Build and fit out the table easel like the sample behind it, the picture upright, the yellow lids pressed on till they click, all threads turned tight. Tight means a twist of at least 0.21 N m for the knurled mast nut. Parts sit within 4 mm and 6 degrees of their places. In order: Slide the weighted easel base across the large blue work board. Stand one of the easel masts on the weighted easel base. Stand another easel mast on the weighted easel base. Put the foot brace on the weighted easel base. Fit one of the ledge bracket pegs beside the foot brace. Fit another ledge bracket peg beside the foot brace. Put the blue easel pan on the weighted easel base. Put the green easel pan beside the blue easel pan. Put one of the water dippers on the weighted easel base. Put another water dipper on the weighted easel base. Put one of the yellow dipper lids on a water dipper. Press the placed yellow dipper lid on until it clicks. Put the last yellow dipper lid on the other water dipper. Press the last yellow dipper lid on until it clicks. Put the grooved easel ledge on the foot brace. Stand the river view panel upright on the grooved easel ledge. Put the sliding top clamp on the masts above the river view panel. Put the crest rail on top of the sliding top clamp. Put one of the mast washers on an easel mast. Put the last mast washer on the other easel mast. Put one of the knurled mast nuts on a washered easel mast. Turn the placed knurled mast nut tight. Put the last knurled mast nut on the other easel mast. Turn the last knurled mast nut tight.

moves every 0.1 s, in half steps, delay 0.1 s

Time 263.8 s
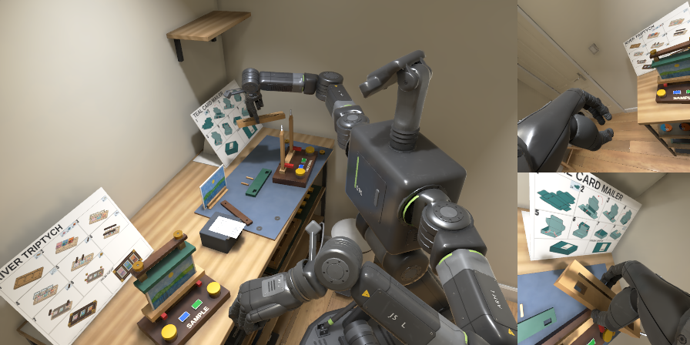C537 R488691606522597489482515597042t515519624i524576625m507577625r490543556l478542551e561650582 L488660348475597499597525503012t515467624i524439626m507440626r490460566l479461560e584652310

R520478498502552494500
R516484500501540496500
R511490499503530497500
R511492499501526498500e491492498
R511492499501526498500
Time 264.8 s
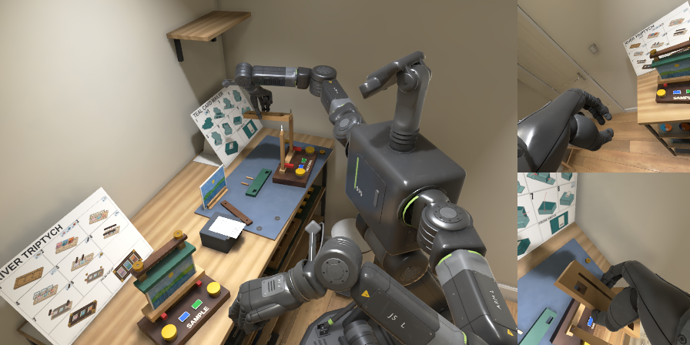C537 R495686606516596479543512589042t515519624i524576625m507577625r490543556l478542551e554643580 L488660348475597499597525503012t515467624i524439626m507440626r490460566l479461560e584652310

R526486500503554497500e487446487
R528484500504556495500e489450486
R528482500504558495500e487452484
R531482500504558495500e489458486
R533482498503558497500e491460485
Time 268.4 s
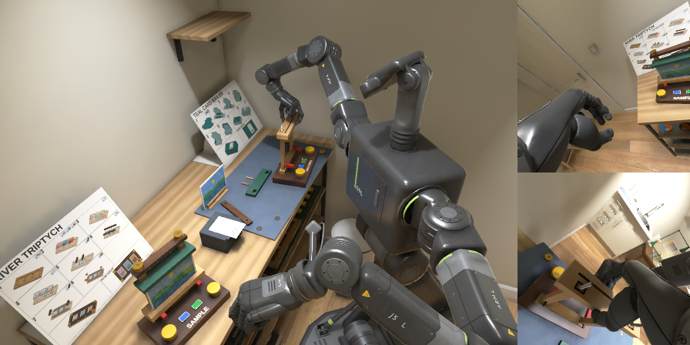C537 R524695601495599484594500466042t515519624i524576625m507577625r490543556l478542551e552613570 L488660348475597499597525503012t515467624i524439626m507440626r490460566l479461560e584652310

hold
hold
hold
R500508497
R498522499
R498534499
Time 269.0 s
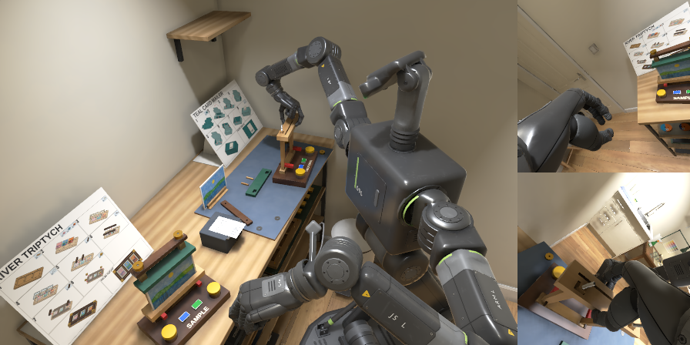C537 R524697601494599484594500466042t515519624i524576625m507577625r490543556l478542551e552614571 L488660348475597499597525503012t515467624i524439626m507440626r490460566l479461560e584652310

R498540499
R500552497
R500562497
R500570497
R500570497
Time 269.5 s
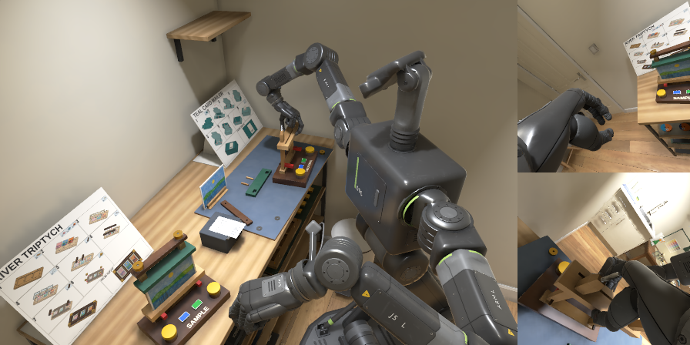C537 R524709601495599484594499466042t515519624i524576625m507577625r490543556l478542551e550620573 L488660348475597499597525503012t515467624i524439626m507440626r490460566l479461560e584652310

R500570497
R500566497
R500554497
R498538499
R500524497
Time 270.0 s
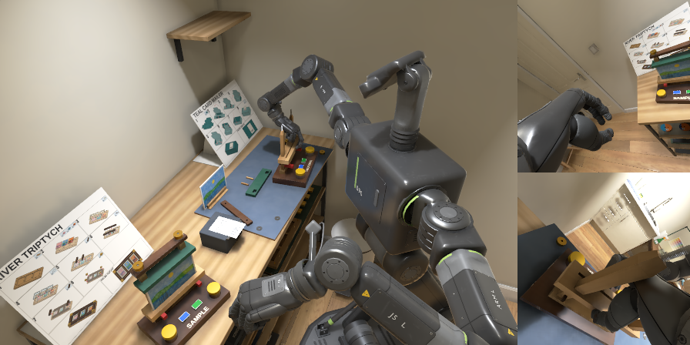C537 R524727601495599484594499466042t515519624i524576625m507577625r490543556l478542551e548632577 L488660348475597499597525503012t515467624i524439626m507440626r490460566l479461560e584652310

R500516497
R500506497
hold
hold
Rt501518496i500491499m499491498
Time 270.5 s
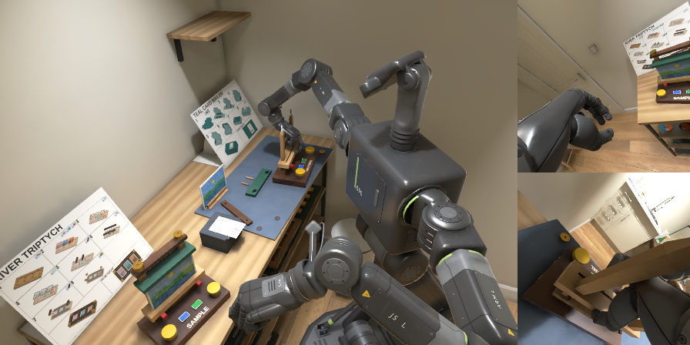C537 R524731601495599484594500466042t515519624i524576625m507577625r490543556l478542551e547635577 L488660348475597499597525503012t515467624i524439626m507440626r490460566l479461560e584652310

Rt500506500i500497500m500497500
Rt500499500i500501500m500501500
Rt500499500m500501500
Rt500499500i500502500m500502500
Rt500498500i500502500m500502500
Rt500494500i500506500m500505500r500499501l500499501
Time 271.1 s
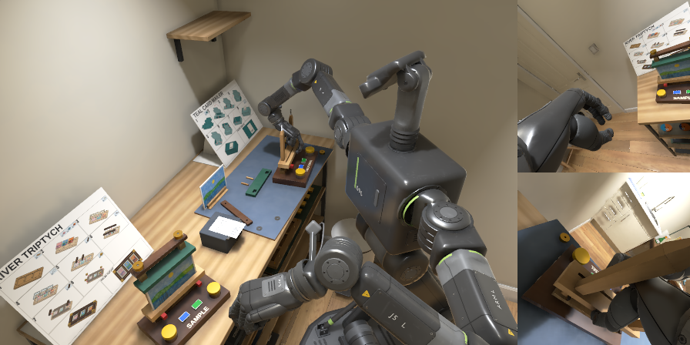C537 R524731601495599484594500466047t515517624i524578625m507579625r490543556l478542551e547635577 L488660348475597499597525503012t515467624i524439626m507440626r490460566l479461560e584652310

Ri500505500r500499502l500500503
Ri500502500m500502500r500498506l500499503
Rr500499504l501498506
Rr500499507
Rr500499505l500500503
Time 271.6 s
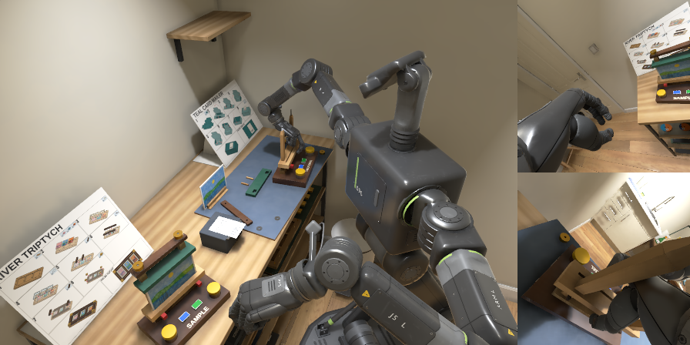C537 R524731601495599484594500466057t515511624i524583625m507583625r490541561l478540555e547635577 L488660348475597499597525503012t515467624i524439626m507440626r490460566l479461560e584652310

Rr500499503l500500502
Rr500500502
Rr500500501
Rl501500501
R497484497500496500500 L504500493498506499500t500506500i499495500m500495500
R491460495497490500500 L510502482494518498500m500494500
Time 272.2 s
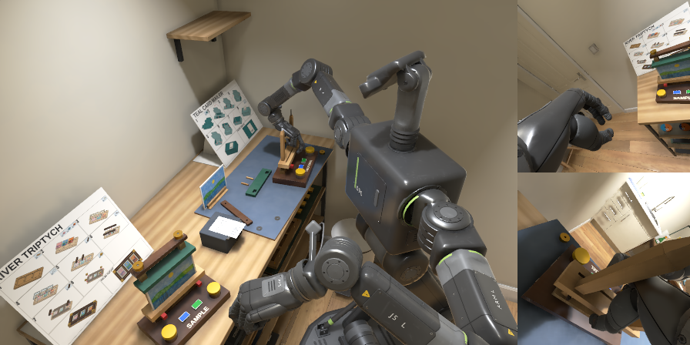C537 R524731601495599484594500466057t515511624i524583625m507583625r490540566l479539559e547635577 L488660348475597499597525503013t515467624i524439626m507439626r490460566l479461560e584652310

R482444490493476502500 L517506470490530497500
R471444484489462501500 L526508459487542497500
R461452481486450501500 L531510453484550497500
R457460480486444501500 L532510451483554496500
R456466482485442503500 L531508453483556496500
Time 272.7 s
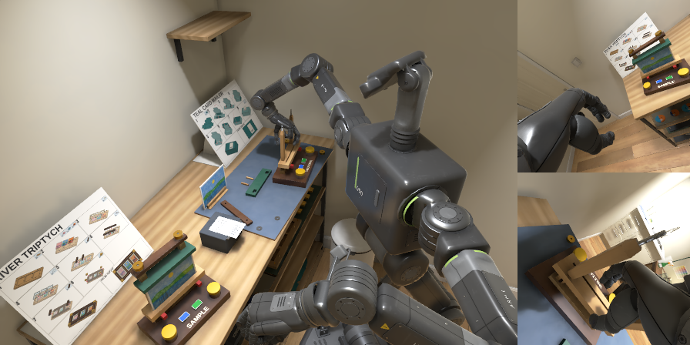C537 R518719598499597475600499494057t515511624i524583625m507583625r490540566l479539560e547630576 L494661340476597496593521469024t515472624i523434626m507434626r490460566l479461560e593652309

R456470482485442503500e487500497 L532508451483556496500
R454472480485442503500 L532510451484556497500
R454472478485442503500 L532508448484558497500
R454474478485442503500 L533508447487558497500
R456474477485442503500 L533506447487558497500
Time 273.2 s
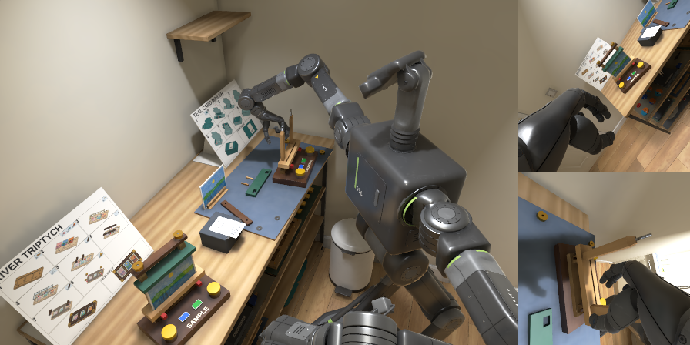C537 R507712594512593465590504544057t515511624i524583625m507583625r490540566l479539560e545631576 L502663328476597494568512427024t515472624i523434626m507434626r490460566l479461560e597652310

R456474475486442501500e482488490 L531506446487558497500
R456474472487442503500e480476486 L530506447490558497500
R454476465489442504500e485476487 L530504444491558495500
R456476459489442507500 L530504444493558496500
R465478461492450506500 L526502452493550496500
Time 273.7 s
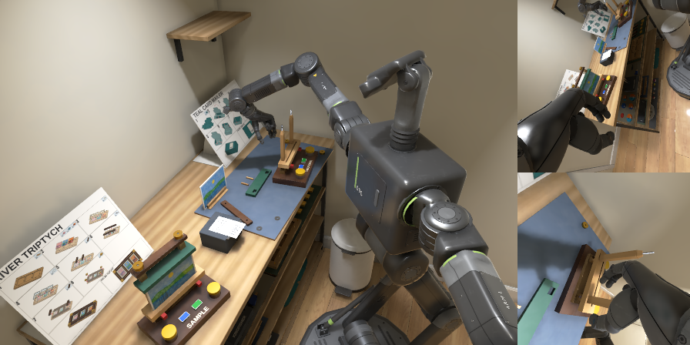C537 R497706586529589465557513581057t515511624i524583625m507583625r490540566l479539560e541628574 L510665314476597498524504403024t515472624i523434626m507434626r490460566l479461560e590653310

R476482470495464506500 L521502465495538496500
R484488479496476505500e501496498 L513500477497526497500e477488502
R487490481497480503500e500494497 L511500480497520497500e486478501
R487490481497478503500e500492497 L510498482497520497500e493464502
R485488480497478503500e501490496 L510500482497520497500e497454500
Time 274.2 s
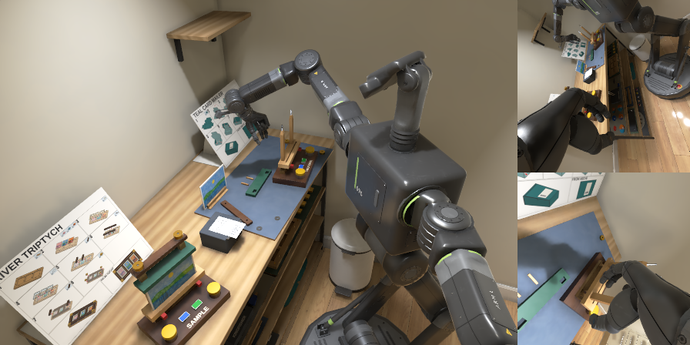C537 R492702580535589471531518593057t515511624i524583625m507583625r490540566l479539560e541626573 L515665307477597502496501400024t515472624i523434626m507434626r490460566l479461560e583651310

R485488477496476505500 L509500479498520499500e499444504
R485488475496476505500 L509500479500520497500e494444508
R483486473496474505500 L511500480500520497500e496440512
R482488472496474505500 L512502479498518499500e493440512
R479484462496466507500 L512500479498518499500e489436517
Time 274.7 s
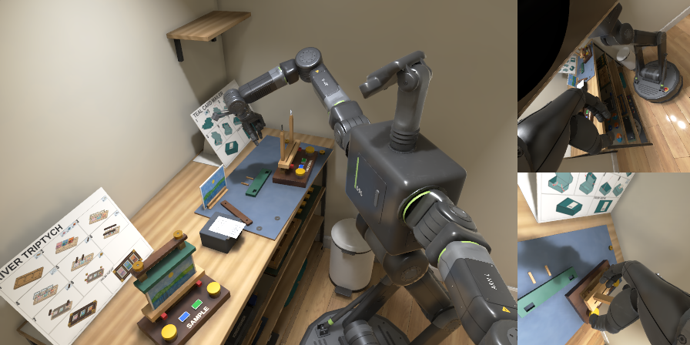C537 R488699574537590476510522597057t515511624i524583625m507583625r490540566l479539560e541623572 L517666302479598505478500402024t515472624i523434626m507434626r490460566l479461560e581638312

R474478450496456512500 L512500479500520497500e478434524
R470474439496448515500 L511500480500516497500e477444522
R468474432495446516500 Le484470513
R467472429495444516500e509504505 L504500495498502499500
R468472425495442516500e509512508
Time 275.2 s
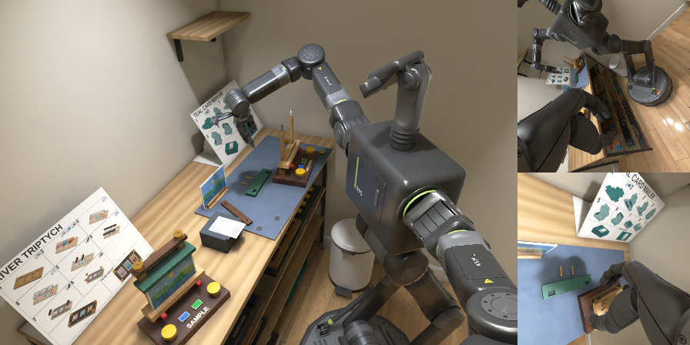C537 R480694561535593488468524592057t515511624i524583625m507583625r490540566l479539560e542621571 L519666298480598507467500406024t515472624i523434626m507434626r490460566l479461560e578624316

R470472423493444518500
R471472422494444521500
R471472422494444521500
R471472419494444521500
R472472418494444521500 L500500500
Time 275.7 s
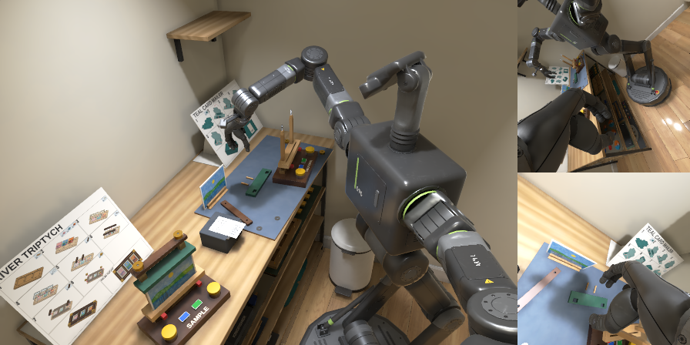C537 R472687542523597499425518564057t515511624i524583625m507583625r490540566l479539560e544623573 L519666298480598507467500406024t515472624i523434626m507434626r490460566l479461560e578624316

R472474418495446522500
R473474416494446523500
R474474414494446523500
R474472414494446523500
R473472413495446525500
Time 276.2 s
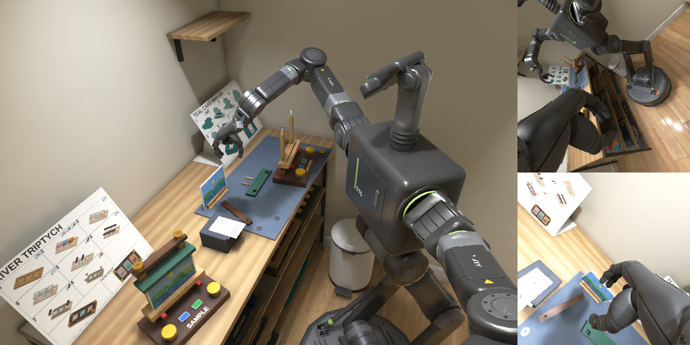C537 R464681521503600501402503521057t515511624i524583625m507583625r490540566l479539560e542624573 L519666298481598506467500406024t515472624i523434626m507434626r490460566l479461560e578624316

R473474413495446525500
R473476413494446523500
R476476419494450523500
R479478428495454522500
R481480441495462519500
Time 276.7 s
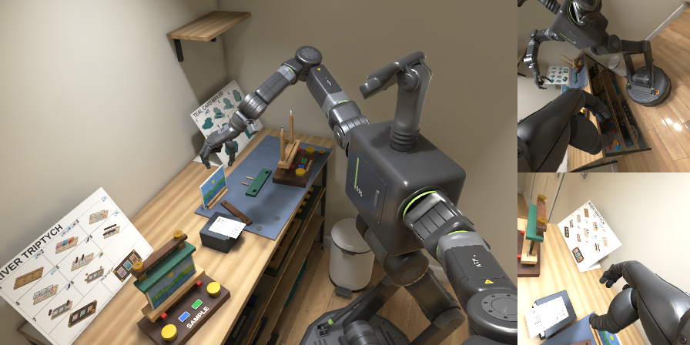C537 R457675499484599495405483476057t515511624i524583625m507583625r490540566l479539560e537621570 L519666298481598506467500406024t515472624i523434626m507434626r490460566l479461560e578624316

R483484455494470513500
R488490470495480509500
hold
R498498499
hold
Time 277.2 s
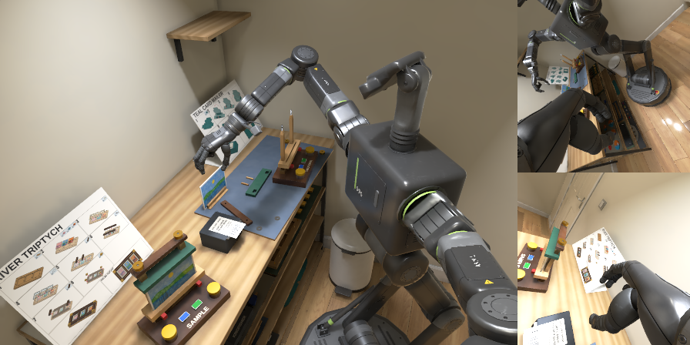C537 R454672490477597489413474458057t515511624i524583625m507583625r490540566l479539560e534620567 L519666298481598507467500406024t515472624i523434626m507434626r490460566l479461560e578624316

R500500503500500500500
hold
B500500497
B501500492
B501499485
B501499478
B502499472
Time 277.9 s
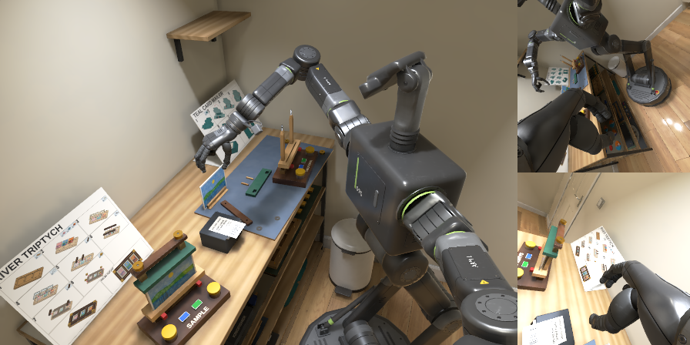C537 R455672492476597489412474460057t515511624i524583625m507583625r490540566l479539560e536620569 L516666300481598507465500406024t515472624i523434626m507434626r490460566l479461560e575624316

R500498503 B502499467
B503498460
B503498455
B503497450
B503497444
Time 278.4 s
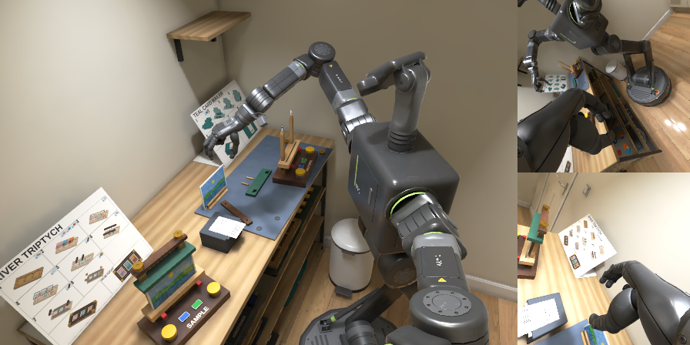C537 R461672510475597493408474472057t515511624i524583625m507583625r490540566l479539560e552620574 L496666310482598510453500412024t515472624i523434626m507434626r490460566l479461560e556624319

B504497439
B504497436
B504497431
B504497428
B505497425
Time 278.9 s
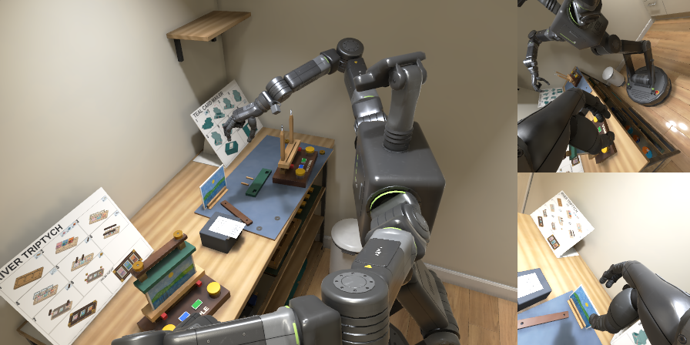C537 R476672537474597498404474494057t515511624i524583625m507583625r490540566l479539560e580620579 L465666335485598513434500425024t515472624i523434626m507434626r490460566l479461560e525624330

B505496421
B505496418
B505496417
B506496416
B506496415
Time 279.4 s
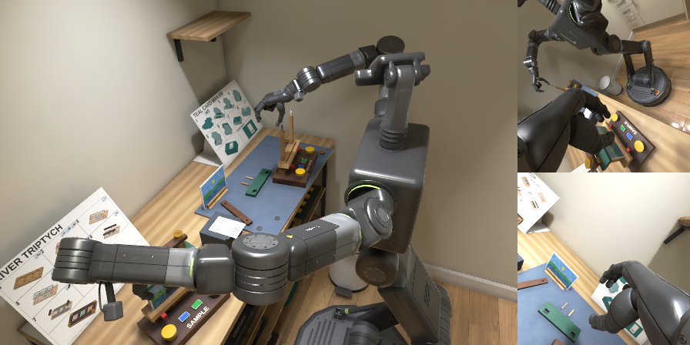C537 R504672566475597506406474523057t515511624i524583625m507583625r490540566l479539560e616620576 L434666376489598517415500448024t515472624i523434626m507434626r490460566l479461560e491624353

B505496414
B505496413
B505496414
B505496416
B505496416
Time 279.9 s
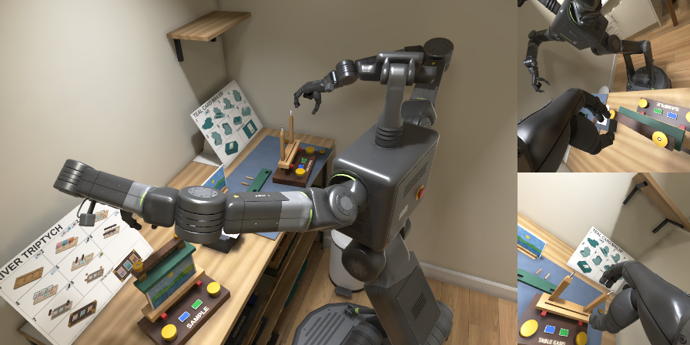C537 R543672586478597514418474551057t515511624i524583625m507583625r490540566l479539560e652620560 L416666428495598520403500478024t515472624i523434626m507434626r490460566l479461560e463624389

B506496416
B505496420
B505496424
B505496425
B505497429
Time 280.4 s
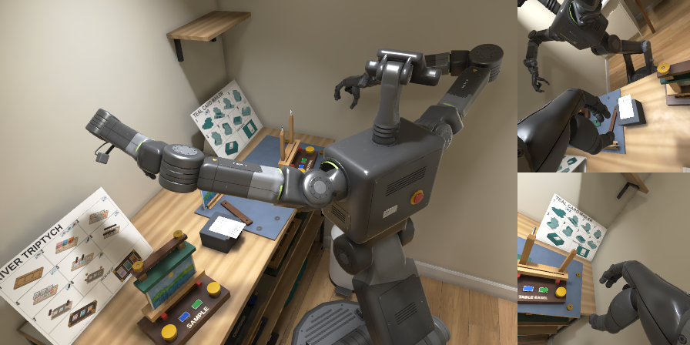C537 R584672593483597520437474573057t515511624i524583625m507583625r490540566l479539560e680620536 L415666481501598520400500508024t515472624i523434626m507434626r490460566l479461560e448624429

B504497433
B504497437
B503497441
B503497446
B503498451
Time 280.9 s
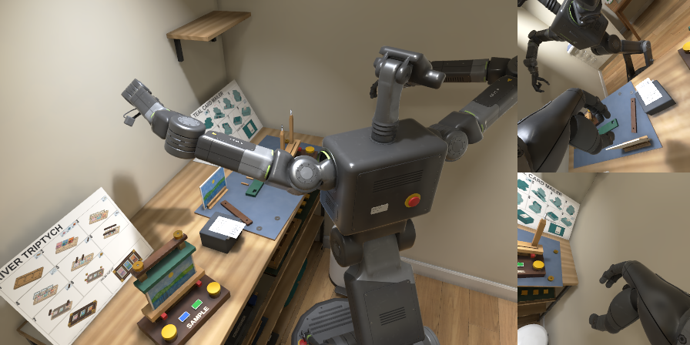C537 R617672590488597523457474587057t515511624i524583625m507583625r490540566l479539560e696620511 L426666522506598519405500532024t515472624i523434626m507434626r490460566l479461560e445624463

B503498457
B502498462
B502499469
B502499475
B501499481
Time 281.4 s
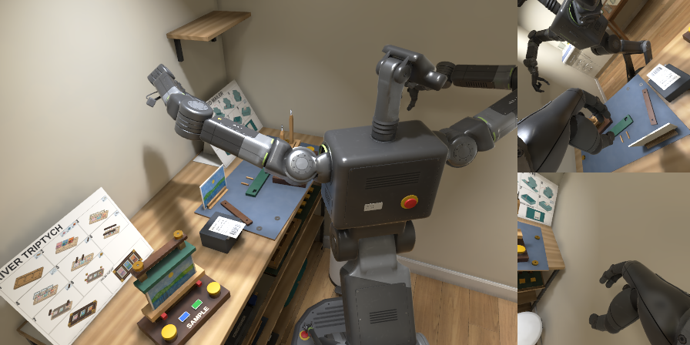C537 R637672583492597525471474592057t515511624i524583625m507583625r490540566l479539560e703620493 L439666545509598518411500546024t515472624i523434626m507434626r490460566l479461560e448624485

B501499487
B500500494
hold
hold
hold
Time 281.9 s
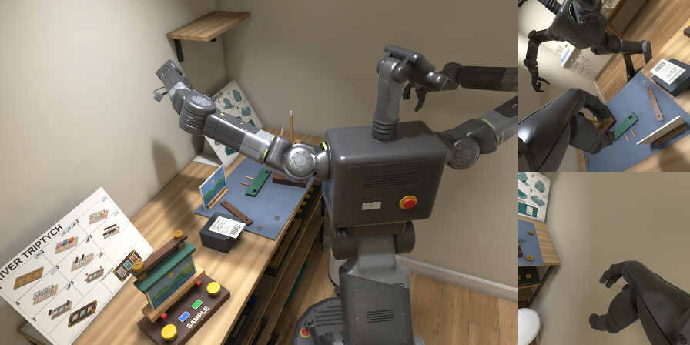C537 R643672581493597525475474593057t515511624i524583625m507583625r490540566l479539560e704620488 L442666552510598518413500550024t515472624i523434626m507434626r490460566l479461560e449624491

hold
hold
E502500
E516502
E542505
E574508
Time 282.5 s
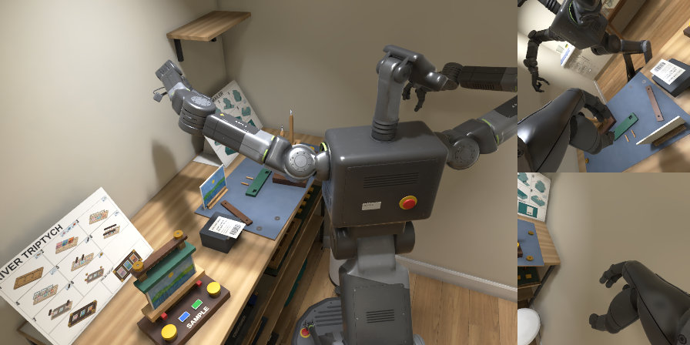C537 R642672581493597525475474593057t515511624i524583625m507583625r490540566l479539560e704620488 L442666551510598518413500550024t515472624i523434626m507434626r490460566l479461560e449624491

E606511
E631513
E649515
E656516
E654515
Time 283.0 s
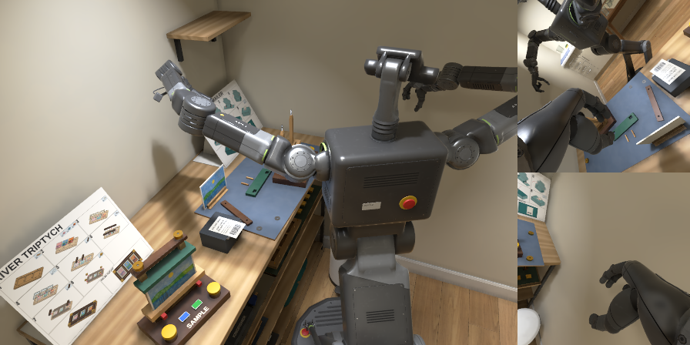C537 R642672581493597525475474593057t515511624i524583625m507583625r490540566l479539560e704620488 L442666551510598518413500550024t515472624i523434626m507434626r490460566l479461560e449624491

E641514
E619512
E588509
E554506
hold
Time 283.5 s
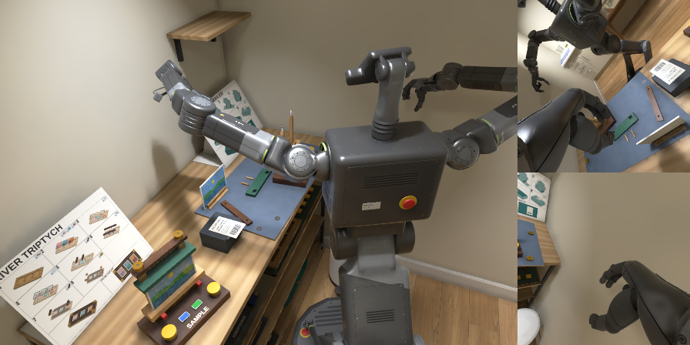C537 R642672581493597525475474593057t515511624i524583625m507583625r490540566l479539560e704620488 L442666551510598518413500550024t515472624i523434626m507434626r490460566l479461560e449624491

hold
hold
hold
hold
hold
L501528503
